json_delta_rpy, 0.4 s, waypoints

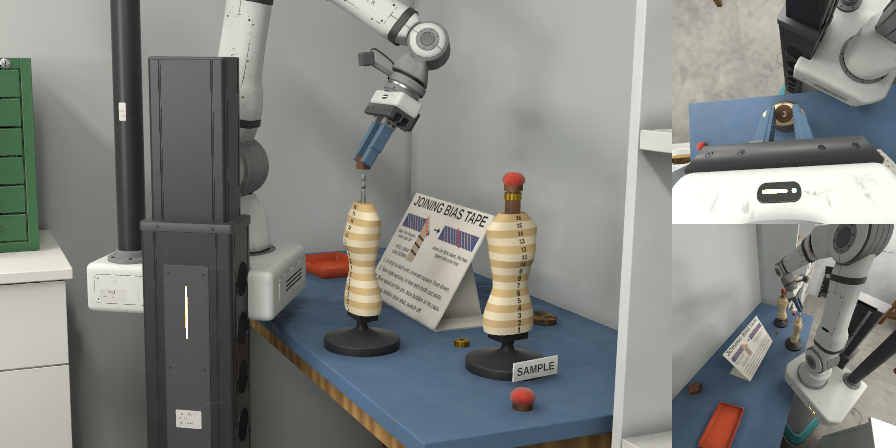R -75 -280 334, -28 45 -85, 85 53 1, 24. Base. Camera -1707 -550 495, 97 19 -17, 19 -98 1

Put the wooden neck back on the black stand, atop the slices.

{"arm": {"position": {"x": -4.1, "y": -1.7, "z": -13.8}, "rotation": {"roll": -0.1, "pitch": 0.3, "yaw": 0.2}, "grip": 0.00}, "base": {"forward": 0.2, "left": -0.1, "turn_left": 0.0}}
